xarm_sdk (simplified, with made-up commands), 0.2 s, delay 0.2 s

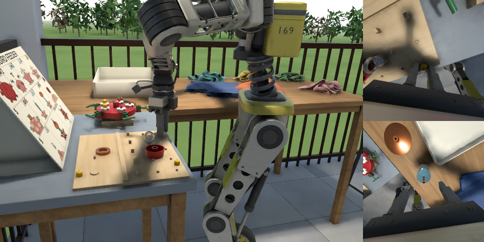R 368 -258 1047, 0 0 -100, 0 -100 0, 76. L 299 173 825, 0 0 -100, -24 -97 0, 26. Base. Camera 157 1058 1163, 9 -94 -32, -99 -10 3
right.set_servo_cartesian([368.2, -258.3, 1047.3, -180.0, -0.1, 0.0])
right.set_gripper_position(587)
left.set_servo_cartesian([299.4, 173.2, 824.9, -179.9, 0.2, -13.8])
left.set_gripper_position(200)
base.move(0.0, 0.0, 0.0)

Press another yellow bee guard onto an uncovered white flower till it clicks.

right.set_servo_cartesian([368.2, -258.0, 1047.2, -180.0, 0.0, 0.0])
left.set_servo_cartesian([300.0, 172.9, 825.4, -180.0, 0.1, -13.4])
left.set_gripper_position(0)
base.move(-0.1, 0.0, 0.0)
